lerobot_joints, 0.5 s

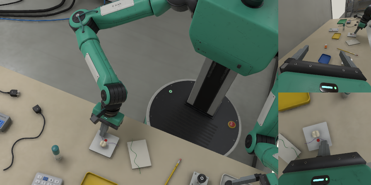R joints 53 50 -62 112 -128 85 50, 590 -256 829, 33 0 -94, 7 -100 3, 0. L joints 28 5 24 114 63 -98 119, 615 269 1017, 61 -74 -29, -79 -51 -35, 110. Torso joints 590. Camera 1053 58 2040, -49 -20 -85, -51 86 9
{"right_j1.pos": 52.9, "right_j2.pos": 50.4, "right_j3.pos": -62.3, "right_j4.pos": 112.2, "right_j5.pos": -128.1, "right_j6.pos": 84.9, "right_j7.pos": 50.4, "right_grip.pos": 0, "left_j1.pos": 27.6, "left_j2.pos": 5.4, "left_j3.pos": 23.8, "left_j4.pos": 113.7, "left_j5.pos": 63.1, "left_j6.pos": -98.1, "left_j7.pos": 119.1, "left_grip.pos": 100, "t1.pos": 589.7}

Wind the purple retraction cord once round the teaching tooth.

{"right_j1.pos": 52.8, "right_j2.pos": 50.3, "right_j3.pos": -62.4, "right_j4.pos": 112.5, "right_j5.pos": -128.5, "right_j6.pos": 85.0, "right_j7.pos": 50.7, "right_grip.pos": 0, "left_j1.pos": 27.6, "left_j2.pos": 5.4, "left_j3.pos": 23.8, "left_j4.pos": 113.7, "left_j5.pos": 63.1, "left_j6.pos": -98.1, "left_j7.pos": 119.1, "left_grip.pos": 100, "t1.pos": 589.7}
